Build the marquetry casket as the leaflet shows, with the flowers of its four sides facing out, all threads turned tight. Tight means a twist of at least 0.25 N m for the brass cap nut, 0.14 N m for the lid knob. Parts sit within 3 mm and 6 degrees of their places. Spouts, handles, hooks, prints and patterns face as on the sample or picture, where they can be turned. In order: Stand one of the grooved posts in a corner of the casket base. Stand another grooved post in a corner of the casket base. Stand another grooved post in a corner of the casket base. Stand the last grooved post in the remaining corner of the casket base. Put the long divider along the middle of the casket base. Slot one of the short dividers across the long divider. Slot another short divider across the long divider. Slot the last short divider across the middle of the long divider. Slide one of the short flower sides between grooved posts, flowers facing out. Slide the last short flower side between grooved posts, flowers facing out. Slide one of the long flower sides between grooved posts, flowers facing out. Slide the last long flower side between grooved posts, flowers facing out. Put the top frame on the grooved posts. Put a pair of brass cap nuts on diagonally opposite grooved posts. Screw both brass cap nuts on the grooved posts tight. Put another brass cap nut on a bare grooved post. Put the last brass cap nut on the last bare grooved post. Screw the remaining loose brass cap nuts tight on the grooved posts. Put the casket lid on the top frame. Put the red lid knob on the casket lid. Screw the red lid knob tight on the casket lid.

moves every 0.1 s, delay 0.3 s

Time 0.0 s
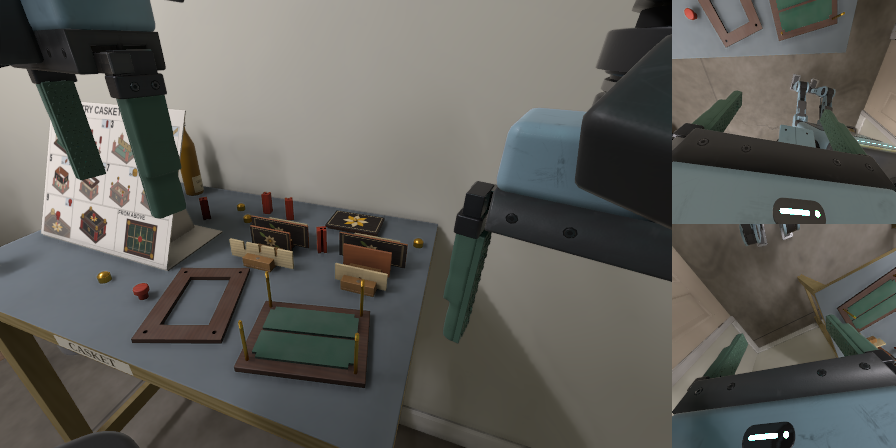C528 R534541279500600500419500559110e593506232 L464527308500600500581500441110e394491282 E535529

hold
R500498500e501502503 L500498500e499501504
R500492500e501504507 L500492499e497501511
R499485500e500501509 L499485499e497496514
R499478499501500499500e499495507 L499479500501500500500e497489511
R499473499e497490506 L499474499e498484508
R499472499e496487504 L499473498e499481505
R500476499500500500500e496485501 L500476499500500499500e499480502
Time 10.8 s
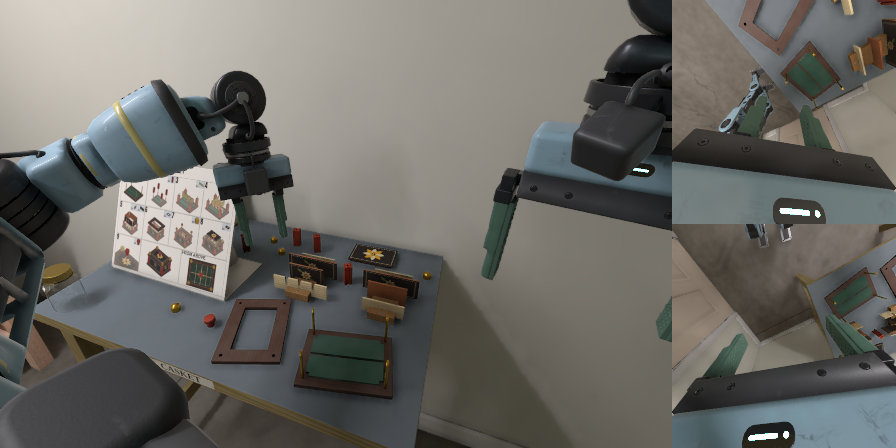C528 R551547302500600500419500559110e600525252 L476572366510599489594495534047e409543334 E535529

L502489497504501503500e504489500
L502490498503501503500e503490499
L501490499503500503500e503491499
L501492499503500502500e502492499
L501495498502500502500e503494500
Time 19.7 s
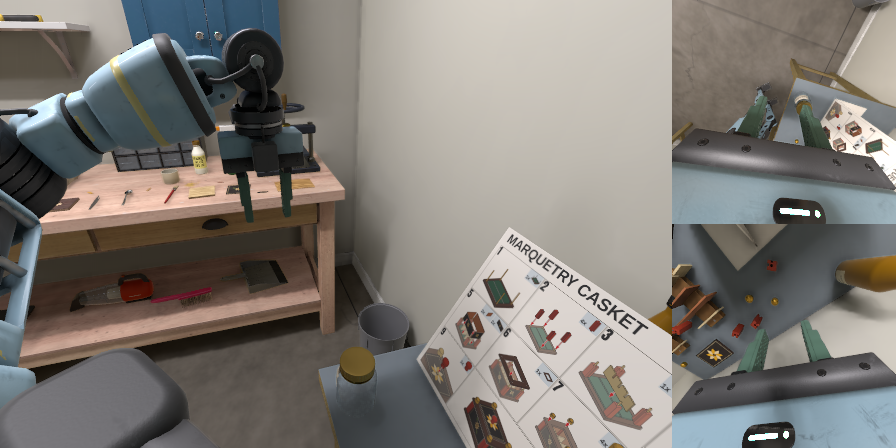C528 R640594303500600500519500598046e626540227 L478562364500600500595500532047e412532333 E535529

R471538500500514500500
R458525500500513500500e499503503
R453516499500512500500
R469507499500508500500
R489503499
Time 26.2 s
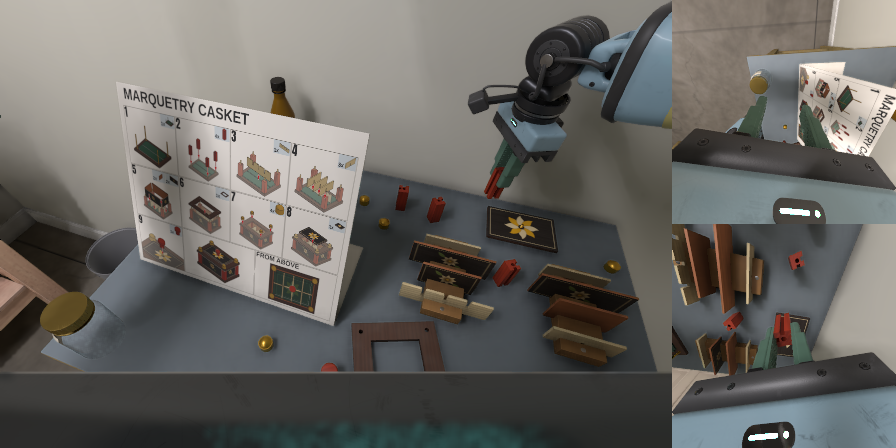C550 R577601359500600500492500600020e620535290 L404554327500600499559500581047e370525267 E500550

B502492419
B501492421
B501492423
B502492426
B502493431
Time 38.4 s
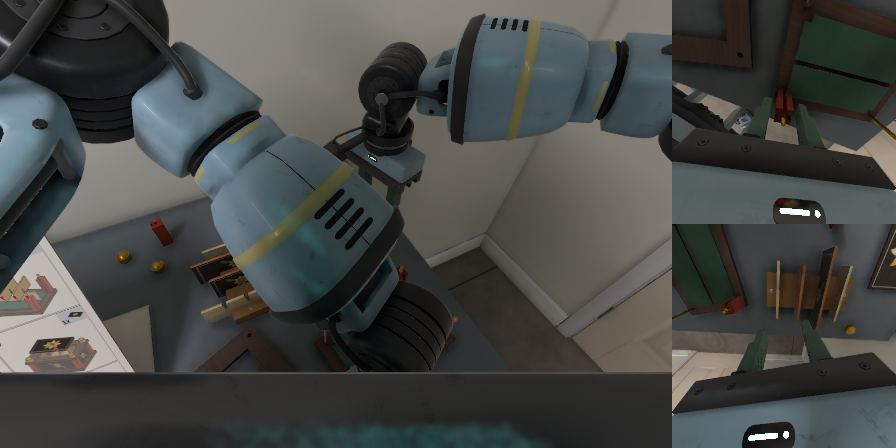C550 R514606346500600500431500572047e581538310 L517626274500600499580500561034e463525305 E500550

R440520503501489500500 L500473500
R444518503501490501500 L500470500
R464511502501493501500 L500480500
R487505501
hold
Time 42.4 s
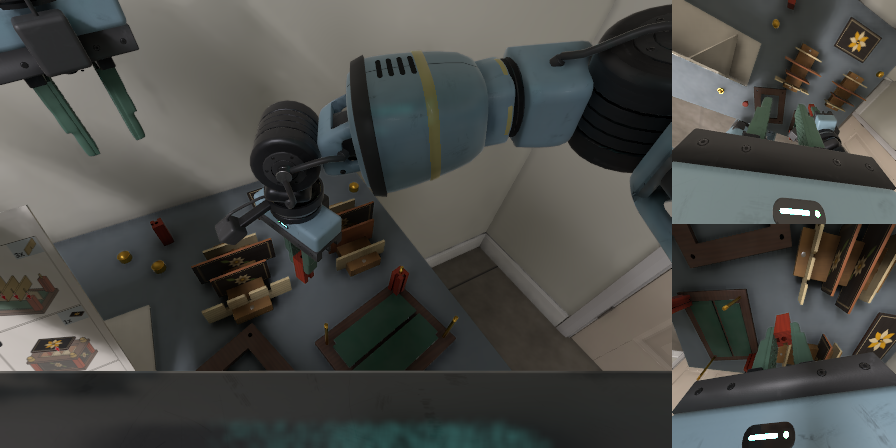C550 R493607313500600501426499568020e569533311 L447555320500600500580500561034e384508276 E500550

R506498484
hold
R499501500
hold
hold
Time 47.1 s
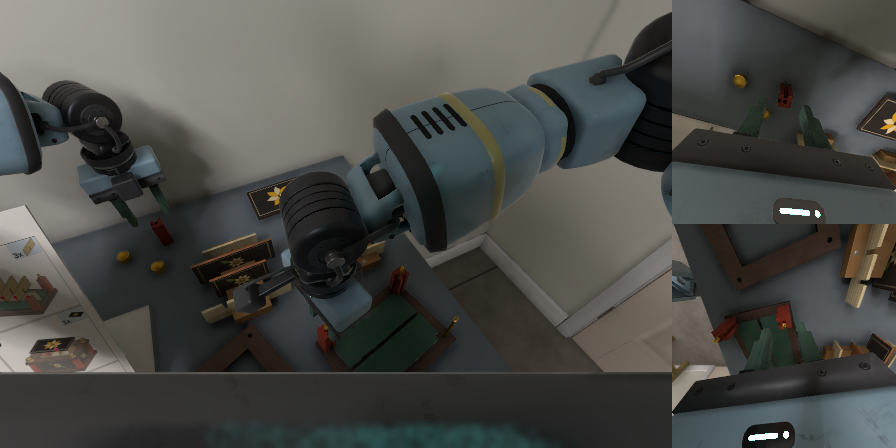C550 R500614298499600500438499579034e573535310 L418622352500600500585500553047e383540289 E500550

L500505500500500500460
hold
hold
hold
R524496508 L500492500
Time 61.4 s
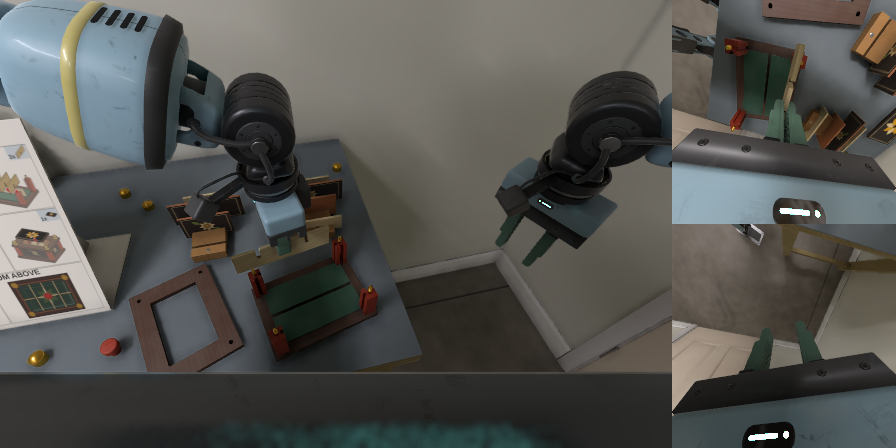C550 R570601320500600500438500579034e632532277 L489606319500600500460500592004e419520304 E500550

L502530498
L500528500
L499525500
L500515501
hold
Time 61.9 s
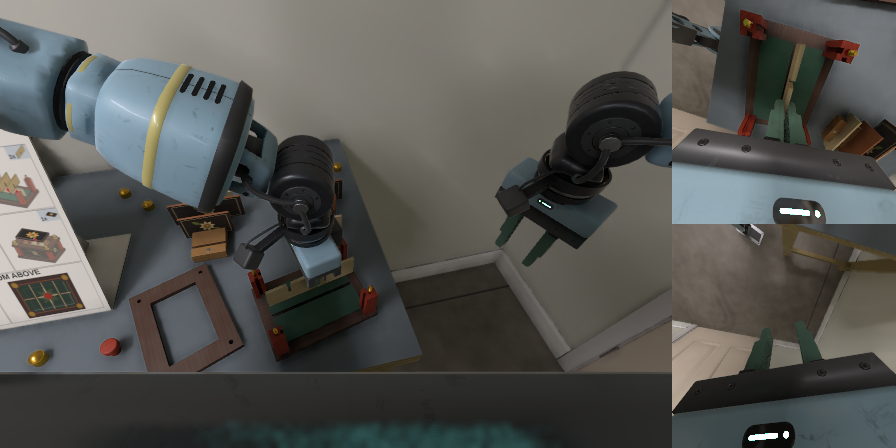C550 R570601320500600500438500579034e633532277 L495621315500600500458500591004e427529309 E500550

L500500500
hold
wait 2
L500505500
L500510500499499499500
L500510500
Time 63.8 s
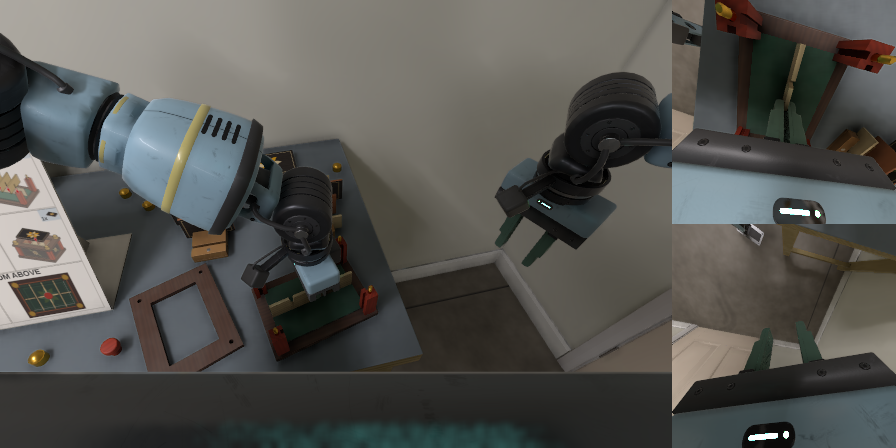C550 R570601320500600500438500579034e633532277 L495629316500600499458501591004e428535310 E500550

hold
hold
L500495500
L500486500
L500476499
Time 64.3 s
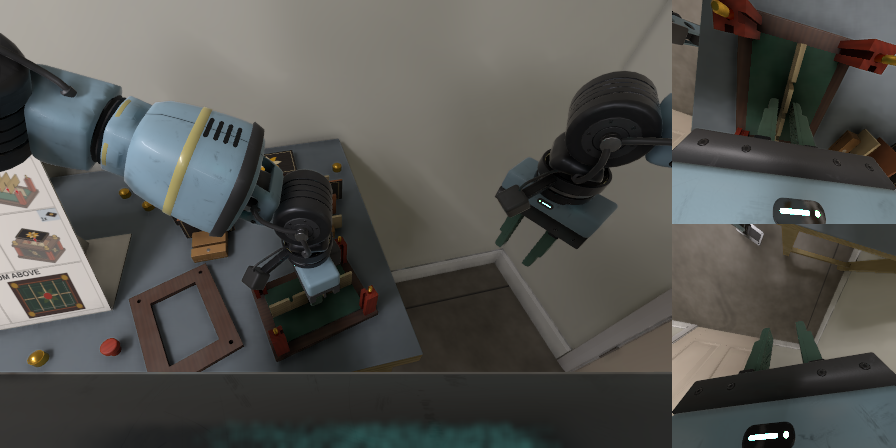C550 R570601320500600500438500579034e633532277 L495630316500600499458501591018e428535310 E500550

L499467498e493478494
R488503507500502500483 L493464492e487474491
R467508519500506500500 L482466481e477474488
R451511528500509500500 L471472471e468476485
R445512530500510500500 L463475464500500500500
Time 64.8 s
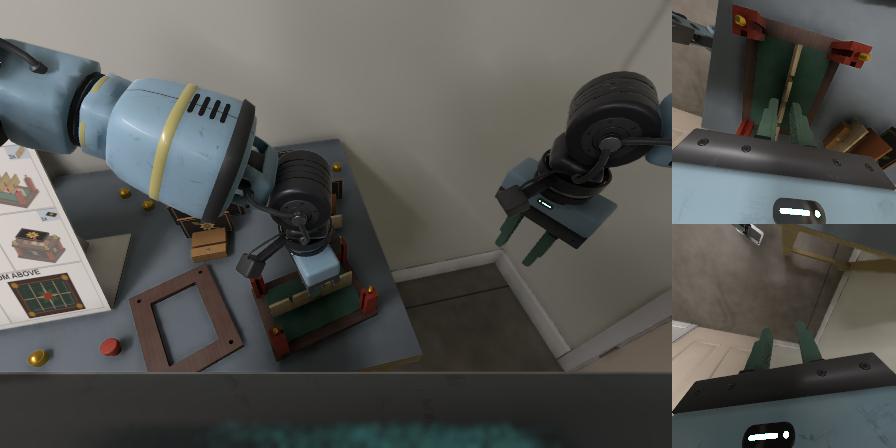C550 R569601321500600500439500579032e631532279 L494619315500600499458501591018e424526308 E500550

R446511530500509500500 L462477462
R447511530500509500500 L465479463
R447512530501510500500 L474485473
R447512531501510500500e444508525 L488494488
R447513531500510500500e442510521
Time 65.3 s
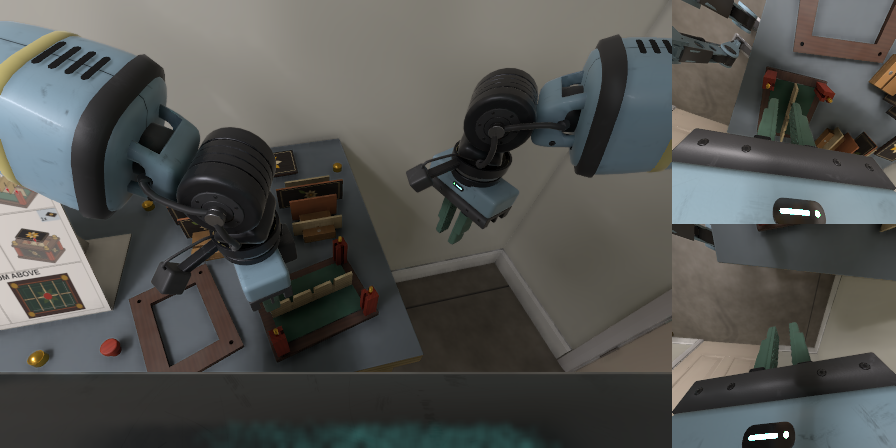C550 R543607335500600499452501588017e606534300 L477604298501600500458500591018e405515297 E500550

R447512532500510500500e440514516
R449512530501509500500e440517511 L500500500
R451509528501508500500e440517505
R458509524501507500500e445517501
R474506516501505500500e465511498
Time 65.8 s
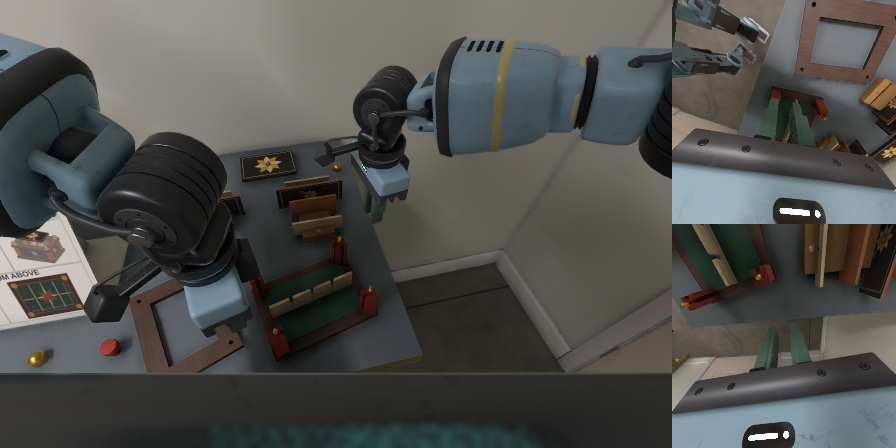C550 R514614351500600499469501595017e573540311 L472601293500600500458500591018e402514294 E500550

R490502508e486504498
Re498500499
hold
hold
hold
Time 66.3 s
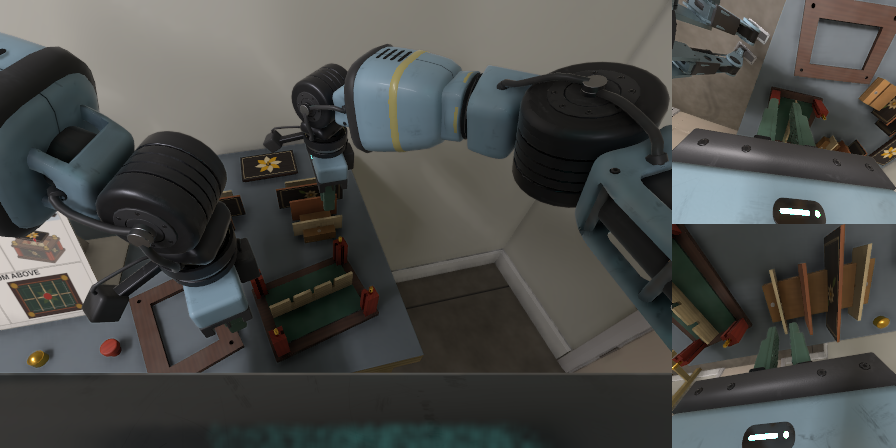C550 R499616360500600500478500598017e557546311 L472601293500600500458500591018e402514294 E500550

hold
R498510498500501501500
R496520496
R497527496500501500500
R498525499
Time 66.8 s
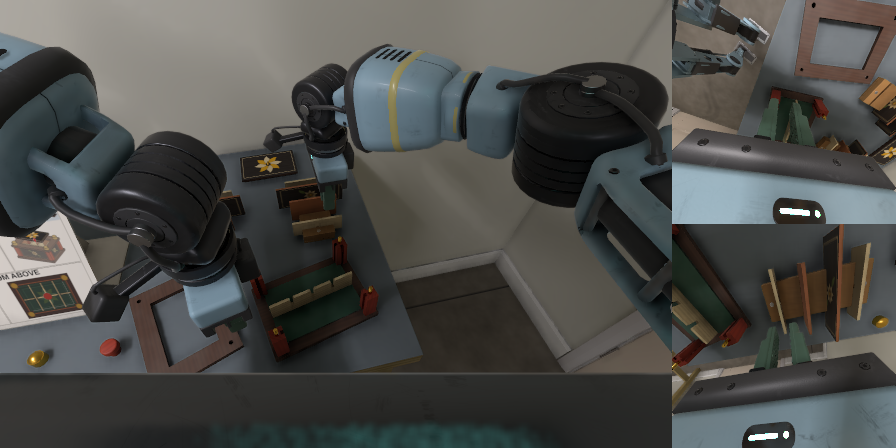C550 R499617360500600500478500598017e557546311 L472601293500600500458500591018e402514294 E500550

R499521500
R500514500
R500507500
hold
hold
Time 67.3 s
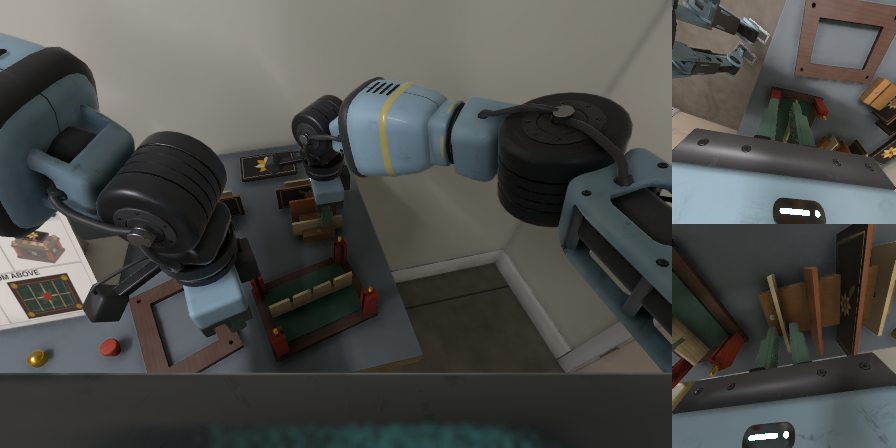C550 R498629358500600500479500598017e555553310 L472601293500600500458500591018e402514294 E500550

R500500500500500500483
hold
hold
hold
hold
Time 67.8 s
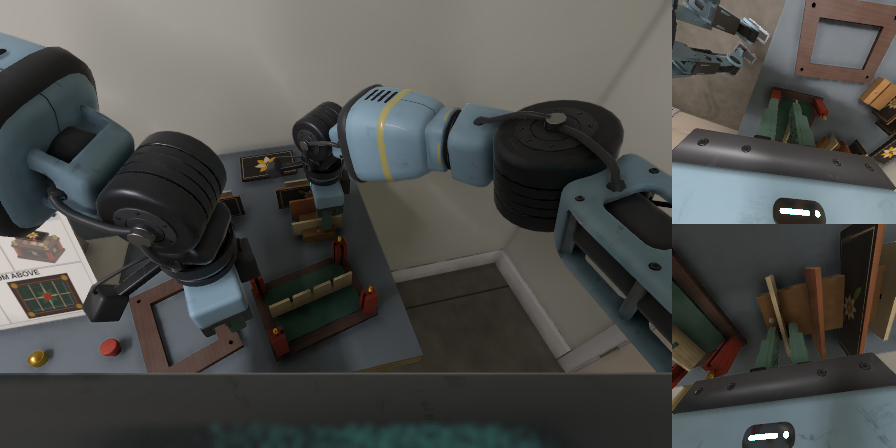C550 R498630359500600500479500598004e555554310 L472601293500600500458500591018e402514294 E500550

hold
L489493522500502500500
L477486545500504500500e476501485
R500501500 L471486554500504500500
R500500500 L471489554500504500500
R500495500 L471493554500504500500
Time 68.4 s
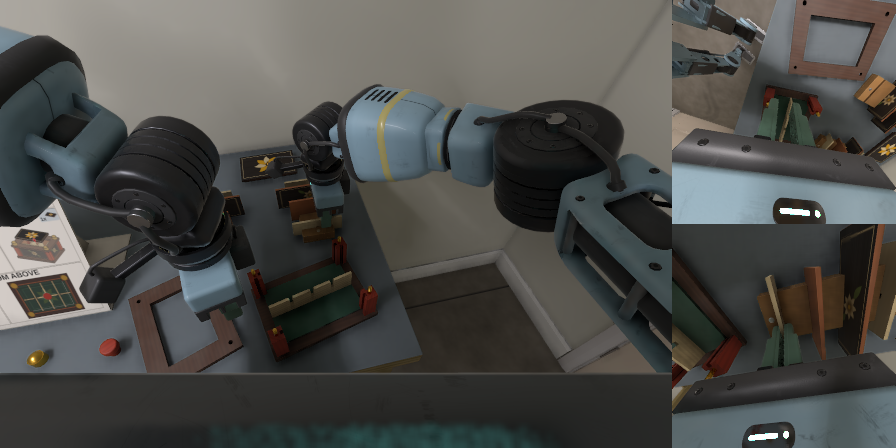C550 R498630359499600500479500598004e555554310 L468598302500600500460500592018e396515291 E500550

R500489500 L472496555500504500500e495508500
R500485500 L472498555501504500500
R501484500 L472500555501505500500
R501479498500503500500 L472504554501505501500
R501473495499508500500 L473509552501504501500
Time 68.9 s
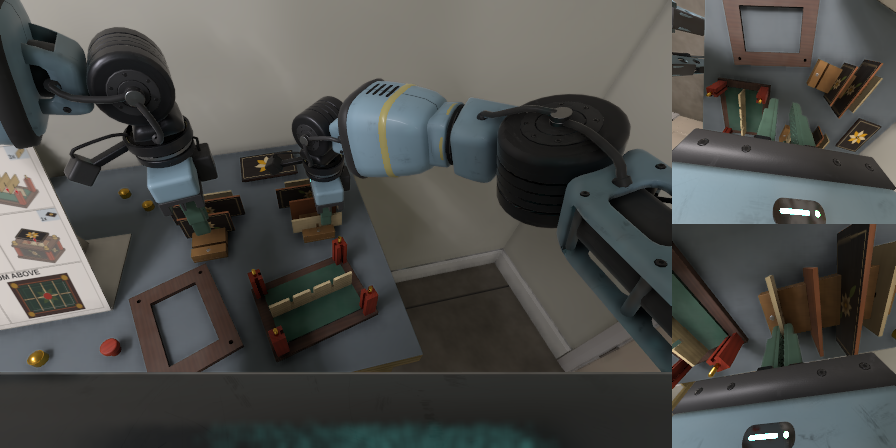C550 R498627359500600500479500598004e555551311 L453595332501600499467501594018e391519290 E500550

R502466489500517500500 L475518549501504500500
R503463482500525500500 L477527546500504500500e517521518
R504464474499532500500 L479536542500504501500e521525519
R505468468499536500500 L481540539501504501500e522530519
R507477462499537500500 L485535531502504500500e519526514
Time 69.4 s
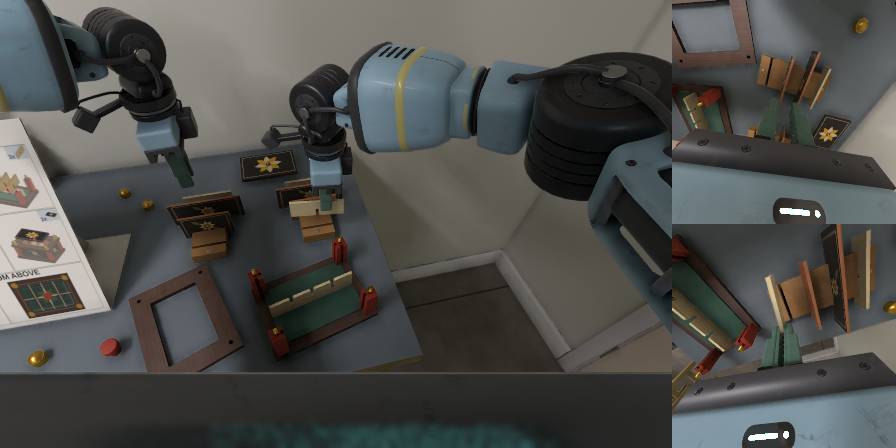C550 R499611354499600501503499600004e562540311 L439602359501600499474501597018e397529297 E500550

R508489456499537500500 L490526521501503500500e516521510
R508499452499538499500e517478494 L496512512
R508508452499537499500 L500505504
R506516458499532500500
R505521467499527500500
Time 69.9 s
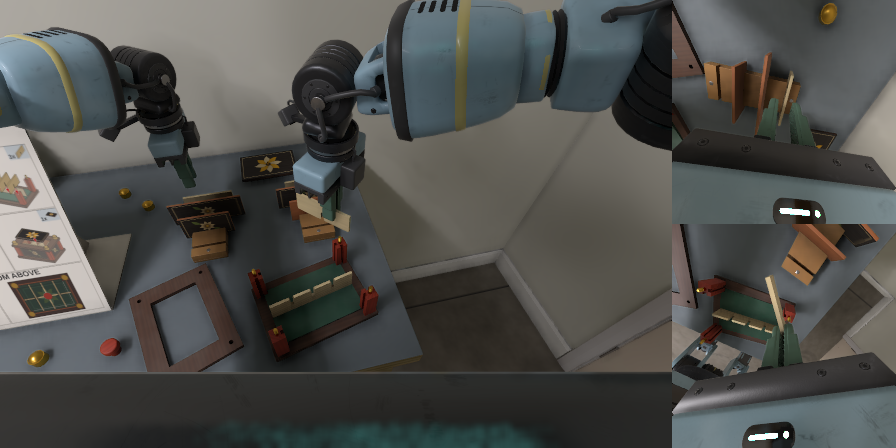C550 R502601333500600500565500576004e573526308 L431617374500600499480501598018e406541304 E500550

R503527479499518500500
R501528489500510500500
R500521495 L500500500
R500511499
R500504500
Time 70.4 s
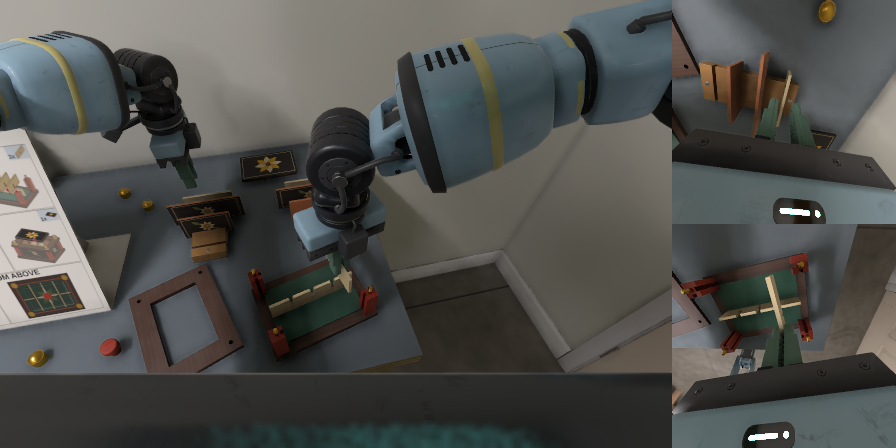C550 R504613318500600500590500543004e575527308 L431618374500600500480500598018e406541304 E500550

hold
hold
R500500501
R500501501 L500502500
R498505501 L500510501
R496511501 L500520501
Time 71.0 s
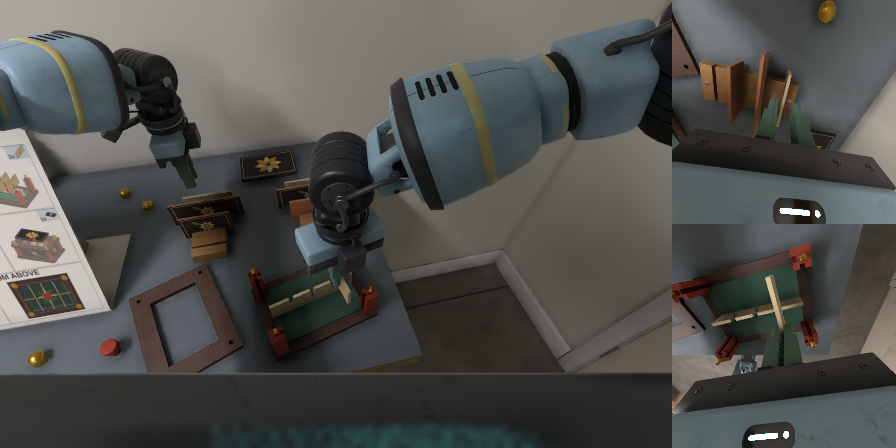C550 R505616317500600500591500542004e574528309 L431617374500600500480500598018e406541304 E500550

R497514501501499500500 L500527501
R498515501 L500527501
R500514500500500500500 L500520500
R501514499 L500513500501500500482
R500512499 L500506501
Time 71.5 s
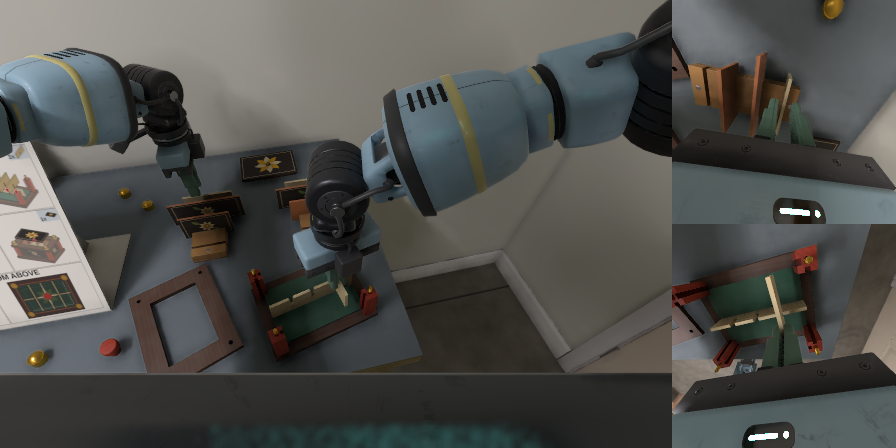C550 R503620318500600501590500543004e572531310 L432626374500600500480500598018e408547305 E500550

R500511500 L500503500
R500509500 L500502500
hold
hold
hold
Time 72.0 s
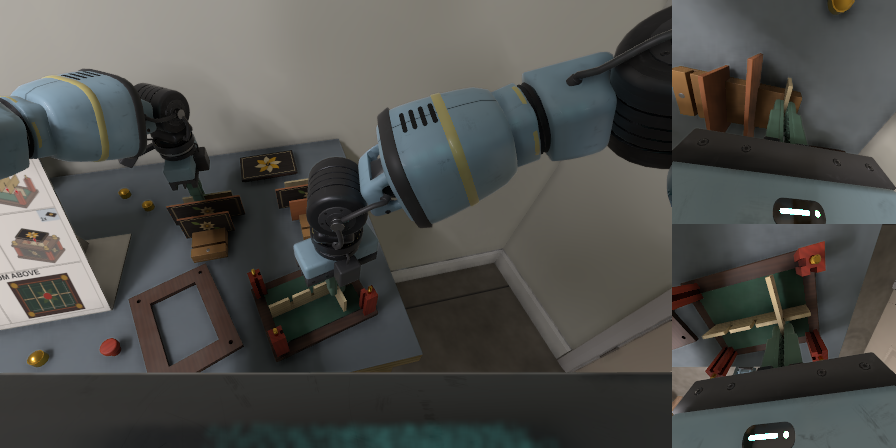C550 R503626318500600501590500543004e571534311 L431631374500600501480499598004e408549305 E500550

R501507500e498501500 L500496500
R501511500 L500490500
R500509500500500500500 L500485500
R500506500 L500484500
L500482500
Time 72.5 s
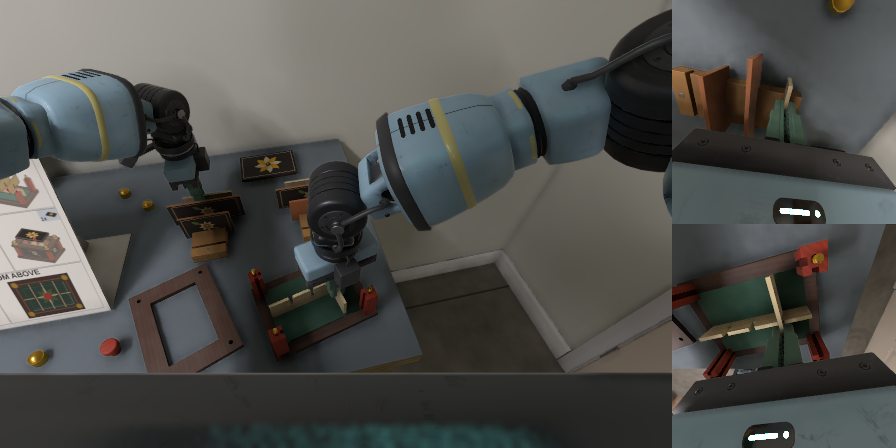C550 R503628318499600501590500543004e571535310 L432630374500600501480499598004e408548305 E500550

L500479501
L500485501
hold
hold
hold
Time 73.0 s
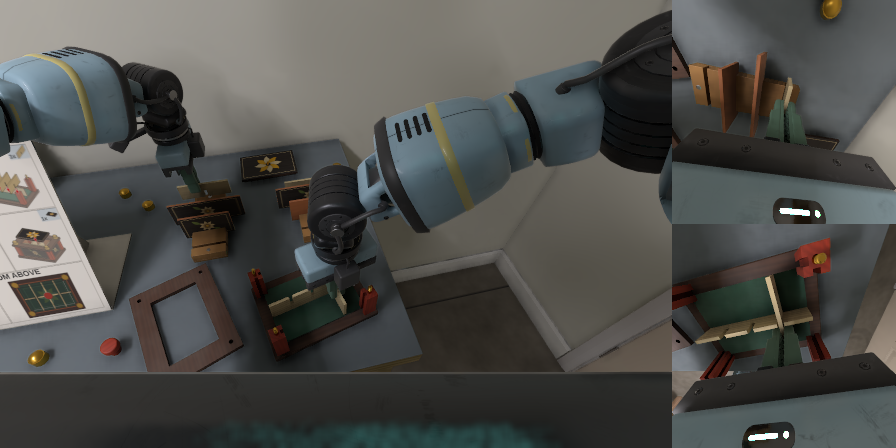C550 R503628318500600501590500543004e570535311 L432620375500600501480499598004e406543305 E500550

hold
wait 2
L499499502
hold
L500500501
hold
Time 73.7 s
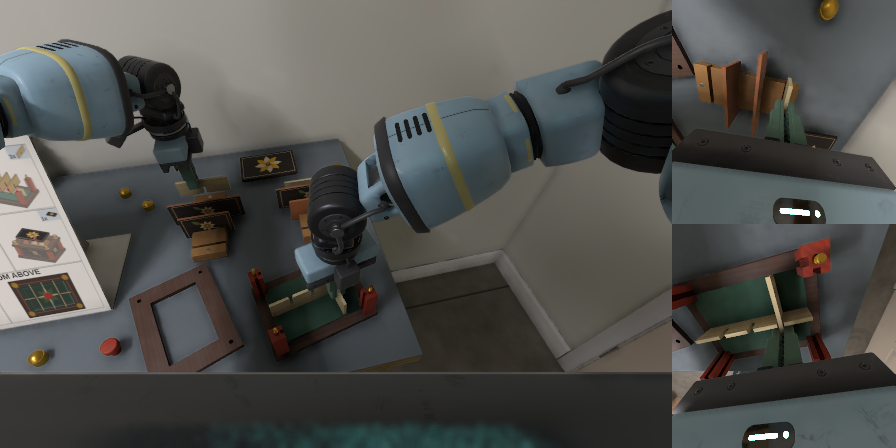C550 R503628318500600501590500543004e570535311 L431620375500600501480499598004e406543305 E500550

hold
R500503500
R500501500500500500514
R500500500
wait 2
L500497499499502500500
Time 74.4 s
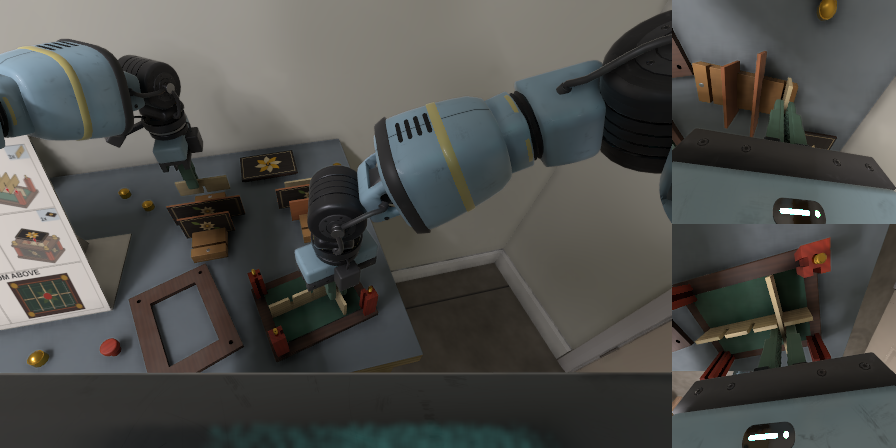C550 R503628318500600501590500543018e571535310 L431620374500600501480499598004e406543304 E500550

L502478498499510500500
R500499500 L505458495500519500500
R501491499 L512457486500523500500
R501482499 L521470476499524500500e489476490
R501472500 L531484466499525500500
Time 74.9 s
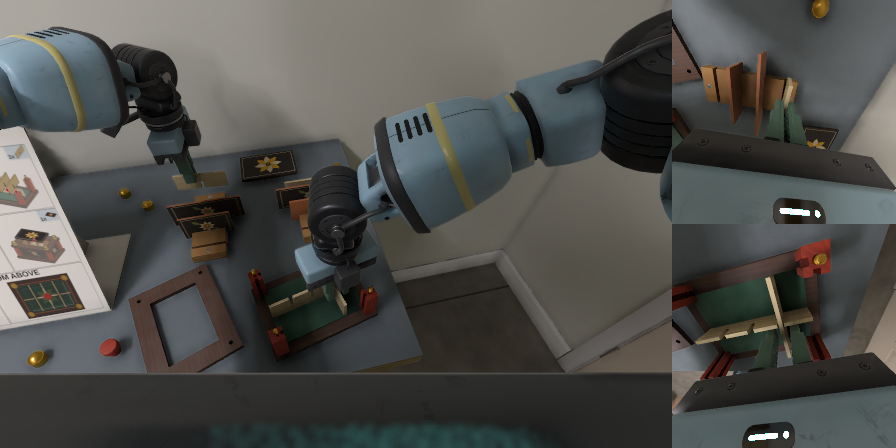C550 R503628318500600501590500543018e571535310 L432610374500600501494499600004e405538303 E500550

R505465501 L537494459499525500500
R518465500 L540500455499524500500
R532469499 L541501454500524500500
R543472500499500500500e543480485 L543501454500524500500
R546475500 L543501454499524500500
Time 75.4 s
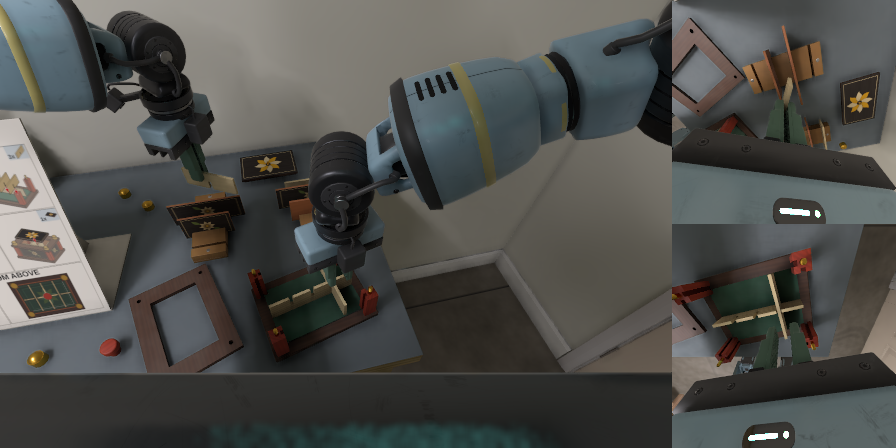C550 R507613318500600501590500543018e577526308 L449601355500600500539500592004e399528298 E500550

R534483500 L542503454499524500500e512493505
R519491500 L541508455499524500500e516495507
R507496500 L538512458499523500500e519499510
L534516462499521500500e521503511
R500502500 L527522469499516500500
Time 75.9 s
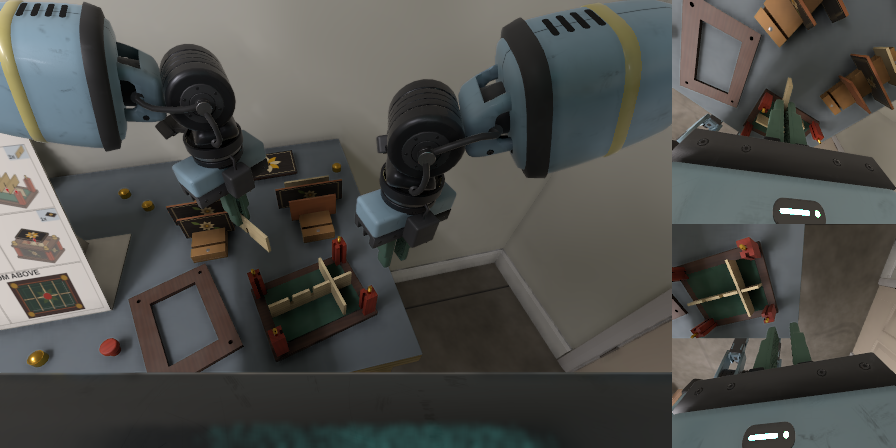C550 R525602318499600500590500543018e596519301 L471603330499600501576500565004e403525300 E500550

L519523480500511499500
L510525489500506499500
L503522496500503500500
L500513499
hold
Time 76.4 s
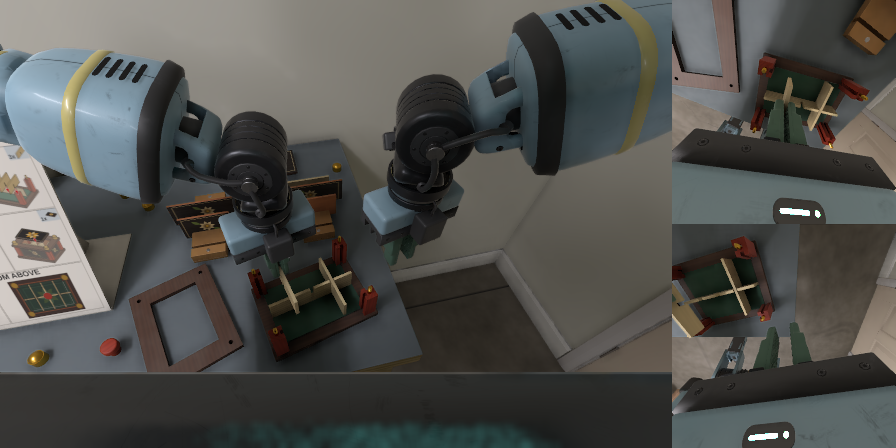C550 R526601318500600500590500543018e596519301 L484614315500600500590500543004e412530305 E500550

hold
hold
hold
L501506502
L502512503499500499500
L501515502
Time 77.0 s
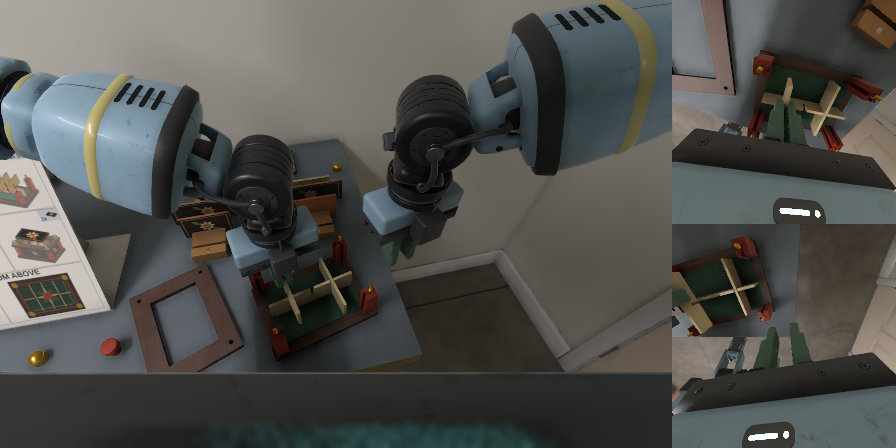C550 R526601318500600500590500543018e596519301 L484617315500600500591500542004e413531306 E500550

L500515501
L500514500
L500512500
R500500500 L500510500
L500509500
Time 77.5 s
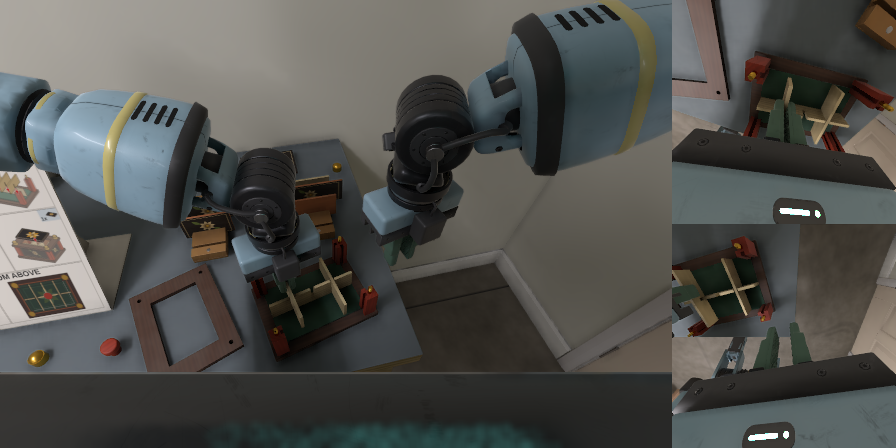C550 R526601318500600500590500543018e596519301 L484624316501600499591500542004e414536307 E500550

hold
hold
hold
L500505500
L500508500e504501501
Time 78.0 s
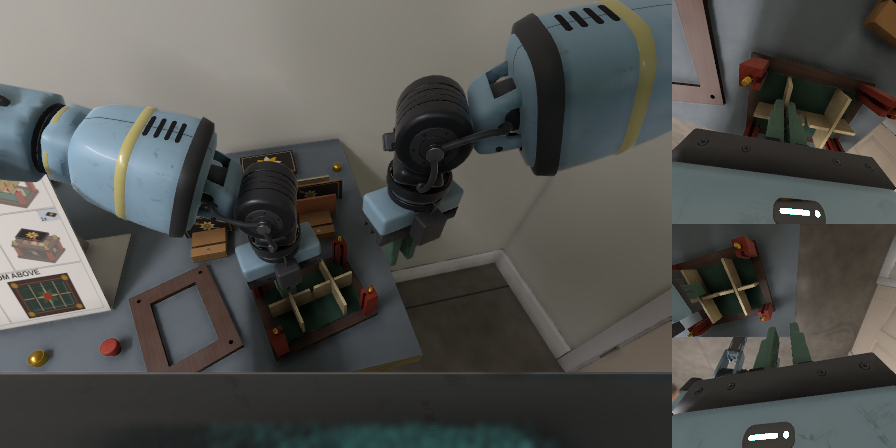C550 R526601318500600500590500543018e596519301 L484627316501600499591500542004e415538307 E500550

L500507500
hold
hold
hold
hold
L499503500
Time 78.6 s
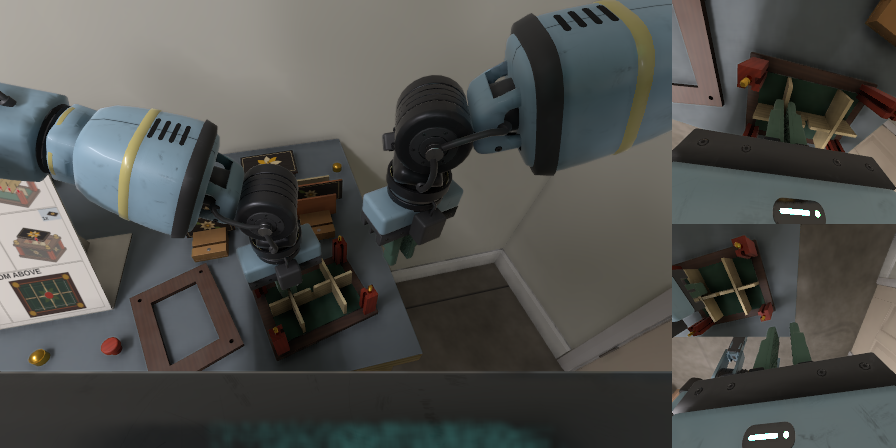C550 R526601318500600500590500543018e596519301 L484628316501600499591500542004e416538308 E500550

L500501500500500500514
hold
L500500500
hold
hold
hold
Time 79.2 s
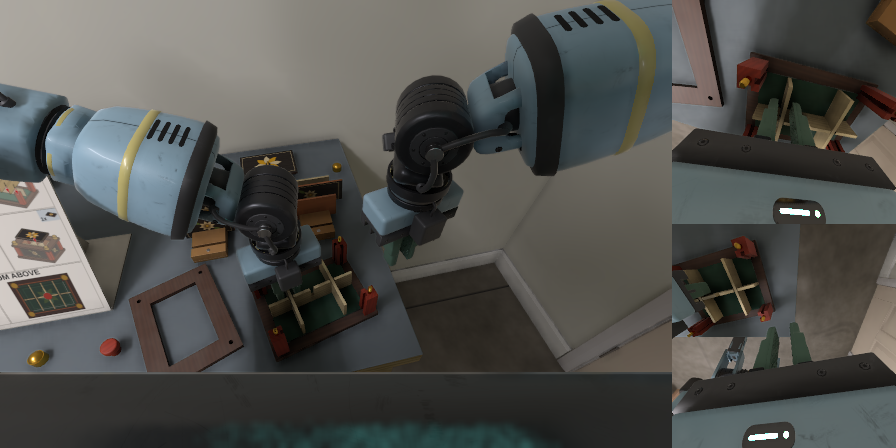C550 R526601318500600500590500543018e596519301 L484628316501600499591500542018e415538307 E500550

L500499500
L500491500
L500481500
L500471500
L500465499
L500464500
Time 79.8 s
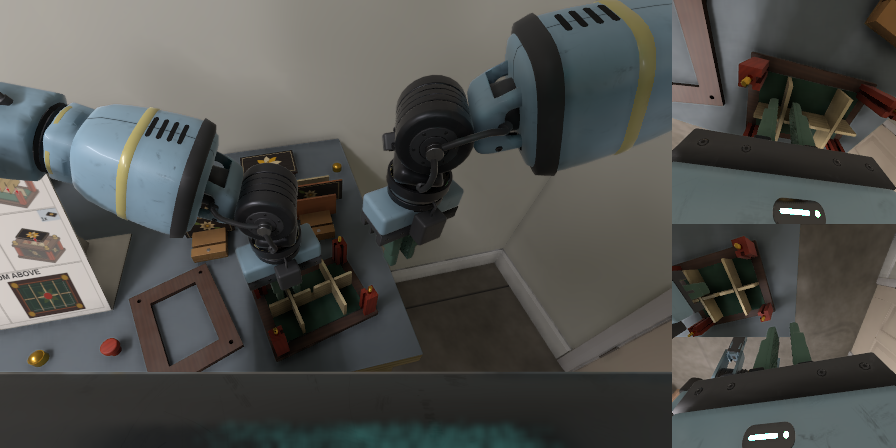C550 R526601318500600500590500543018e596519301 L484625316501600499591500542018e415535307 E500550

L501468500
L500479500
L500490500
L500497500
hold
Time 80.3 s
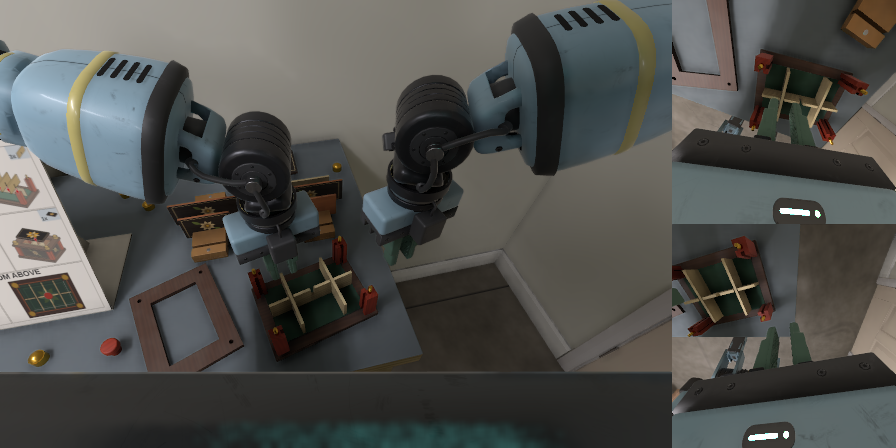C550 R526601318500600500590500543018e596519301 L484608316501600500591500542018e412527304 E500550

hold
hold
hold
L500501499
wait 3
B501503505
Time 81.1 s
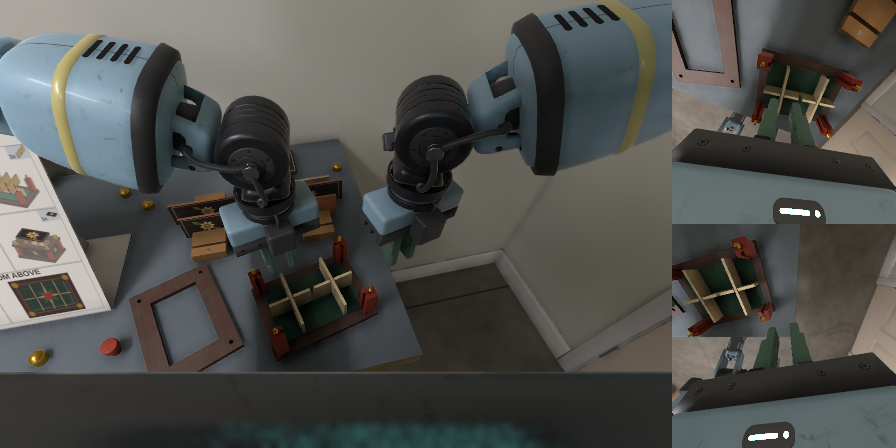C550 R526601318500600500590500543018e596519301 L484607315501600499591500542018e412527304 E500550

B503509518
B506517536
B508524550
B509528556
B508526552
B506519540
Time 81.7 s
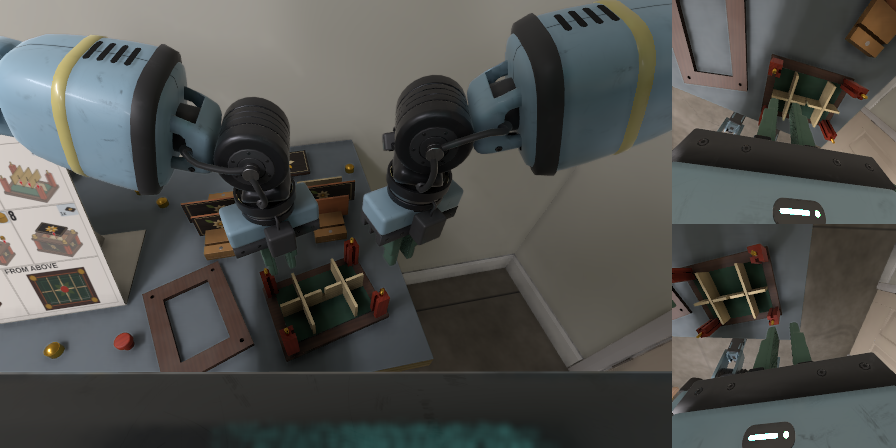C550 R526601318499600500590500543018e592519304 L484607316500600499591500542018e408527303 E500550

B503510521
hold
hold
hold
hold
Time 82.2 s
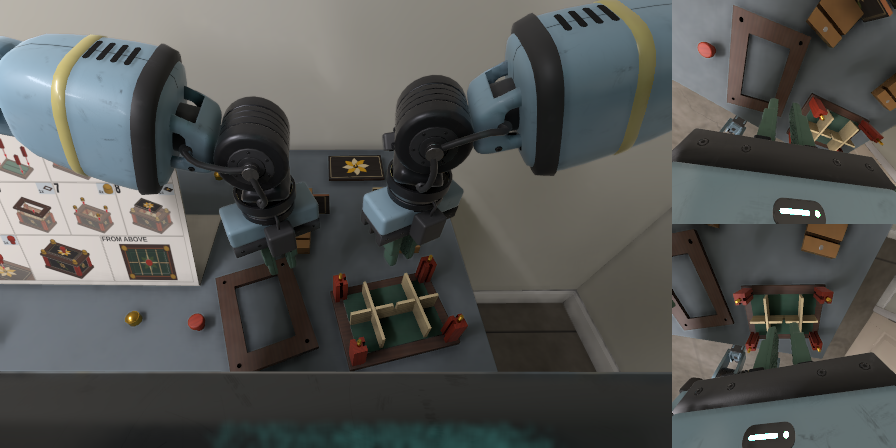C550 R526601318500600500591500542018e597519300 L485607315501600499591499542018e413527304 E500550

hold
hold
hold
R502501504500498500500
R505506525500487500500
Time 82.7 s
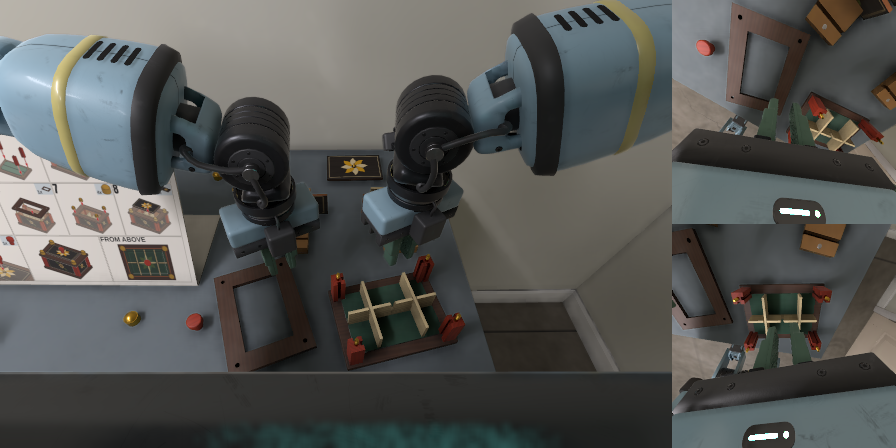C550 R526601318500600500590500543018e597519301 L484607315501600499591500542018e412527304 E500550

R510512547500476500500
R513515559500471500500
R514515561500469500500
R514515560501469500500
R513515559501469500500e483522510
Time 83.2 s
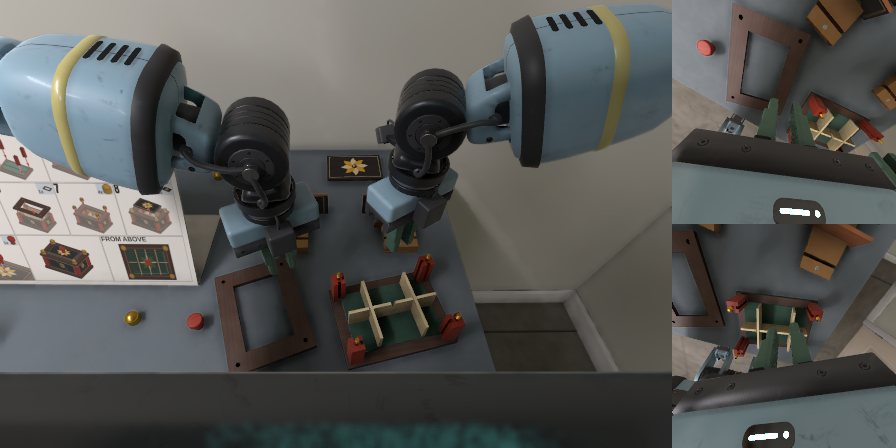C550 R529605331500600500578500563018e596526303 L484607315501600499591500542018e412527304 E500550

R513514557501470500500e477522510
R512514555501472500500e473524510
R511511547501476500500
R508510537501481500500
R506506532501484500500
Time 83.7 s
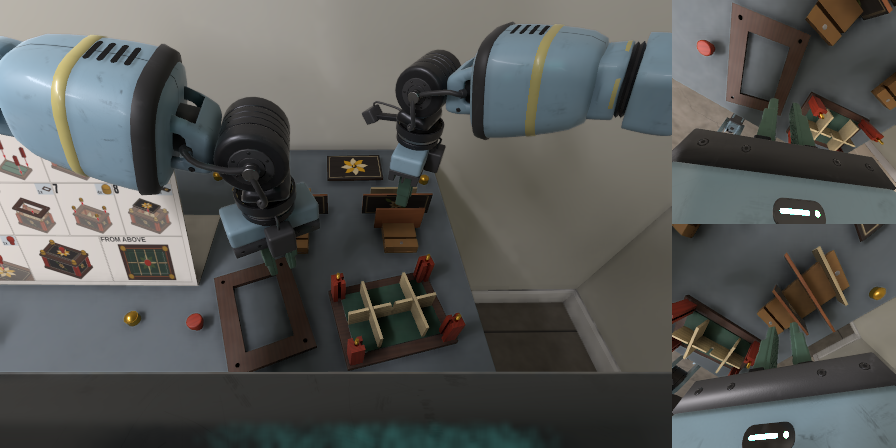C550 R536612363500600499532501595018e586539309 L484607316500600499591500542018e412527304 E500550

R506506529501486500500
R503505518501491500500
R501502507
R500500502500499499500
hold
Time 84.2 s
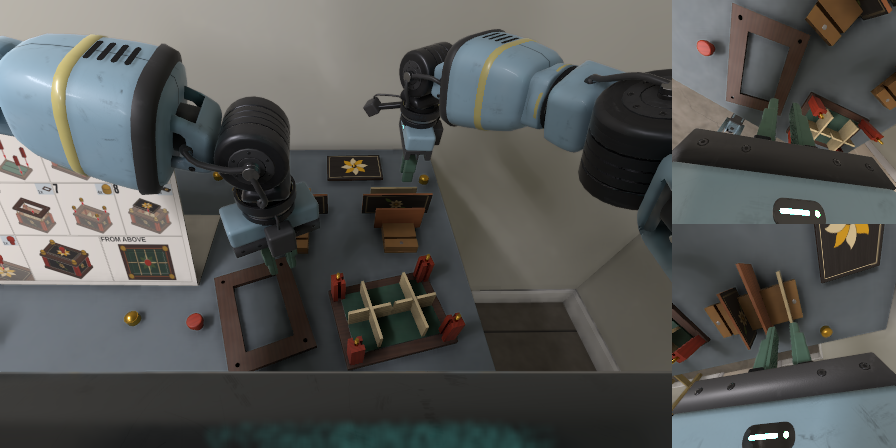C550 R541617381499600500501500600018e571549311 L484607316500600499591500542018e412527304 E500550

R499500500500500500500
hold
R500501500
R499509498
R498519497501501500500
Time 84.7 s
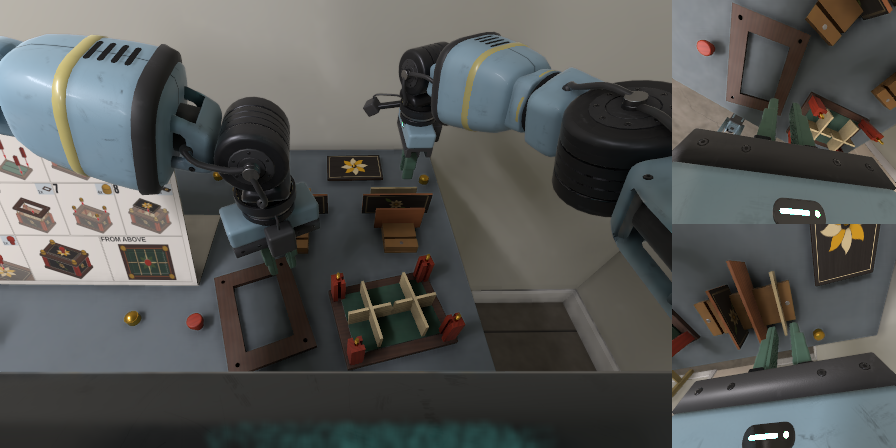C550 R541617382500600500499500600018e570549311 L484607316501600499591500542018e412527304 E500550

R498526498
R499527499
R499521500
R500513500
R500506500
